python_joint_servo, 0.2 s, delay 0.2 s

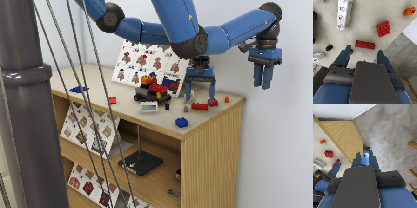R joints 15 19 85 0 -104 0, 534 -338 132, 0 0 -100, -26 -97 0, 24. L joints -40 31 51 0 -82 62, 484 -125 48, 0 0 -100, 37 -93 0, 79. Torso joints 781. Base. Camera -445 -738 458, 69 62 -36, 66 -75 -3
right.servo_j([0.263, 0.331, 1.485, 0.000, -1.817, -0.001])
right.gripper.move(0.024)
left.servo_j([-0.701, 0.544, 0.882, 0.000, -1.423, 1.083])
left.gripper.move(0.079)
torso.move(0.781)
base.move(0.000, 0.000, 0.000)

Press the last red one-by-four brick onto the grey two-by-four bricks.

left.servo_j([-0.699, 0.571, 0.772, 0.000, -1.341, 1.081])
